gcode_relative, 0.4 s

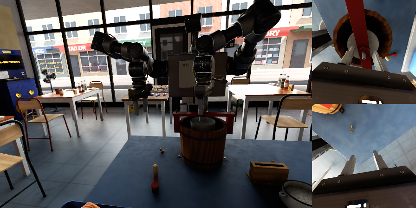R 410 -293 242, 0 0 -100, 87 -49 0, 52. L 425 8 252, 4 1 -100, 91 -40 4, 54. Base. Camera 1150 -84 482, -95 -17 -26, -16 99 -5

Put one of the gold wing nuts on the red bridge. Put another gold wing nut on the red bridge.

T1 G91 G1 X-2.3 Y19.1 Z-3.3 A0.9 B-1.7 C-7.8 S46.1
T2 G91 G1 X-0.1 Y0.9 Z21.2 A0.1 B0.1 C1.3 S54.2
